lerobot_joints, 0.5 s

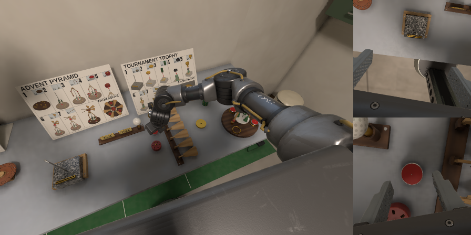R joints 69 11 -100 85 -59 -33 131, 541 -34 816, 31 14 -94, 42 -91 0, 57. L joints -27 140 32 102 -74 40 134, 471 423 1249, 0 0 -100, 0 -100 0, 110. Torso joints 806. Base. Head -17 54. Camera 120 -21 1492, 56 -17 -81, -30 -96 0
{"right_j1.pos": 69.1, "right_j2.pos": 10.9, "right_j3.pos": -99.6, "right_j4.pos": 84.7, "right_j5.pos": -58.7, "right_j6.pos": -33.1, "right_j7.pos": 130.8, "right_grip.pos": 52, "left_j1.pos": -27.0, "left_j2.pos": 139.6, "left_j3.pos": 32.4, "left_j4.pos": 101.8, "left_j5.pos": -73.7, "left_j6.pos": 40.4, "left_j7.pos": 133.7, "left_grip.pos": 100, "t1.pos": 806.2, "forward.pos": 0.0, "left.pos": 0.0, "turn_left.pos": 0.0, "pan.pos": -17.2, "tilt.pos": 54.5}

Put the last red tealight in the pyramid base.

{"right_j1.pos": 66.6, "right_j2.pos": 9.1, "right_j3.pos": -100.7, "right_j4.pos": 78.0, "right_j5.pos": -53.8, "right_j6.pos": -32.1, "right_j7.pos": 125.1, "right_grip.pos": 50, "left_j1.pos": -27.0, "left_j2.pos": 139.6, "left_j3.pos": 32.4, "left_j4.pos": 101.9, "left_j5.pos": -73.8, "left_j6.pos": 40.4, "left_j7.pos": 133.7, "left_grip.pos": 100, "t1.pos": 806.2, "forward.pos": 0.0, "left.pos": 0.0, "turn_left.pos": 0.0, "pan.pos": -17.2, "tilt.pos": 54.5}
